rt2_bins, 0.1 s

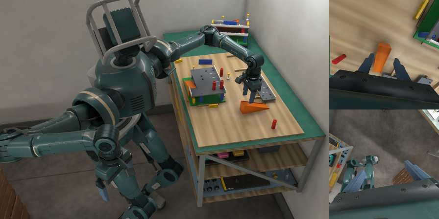R 288 -385 257, 0 0 -100, 0 -100 0, 110. L 429 427 97, -2 -1 -100, -75 66 1, 56. Base. Camera 757 -775 1071, -43 62 -66, 84 54 -4

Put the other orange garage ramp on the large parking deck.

0 128 128 128 128 128 128 0 129 128 127 128 128 128 126 128 128 128
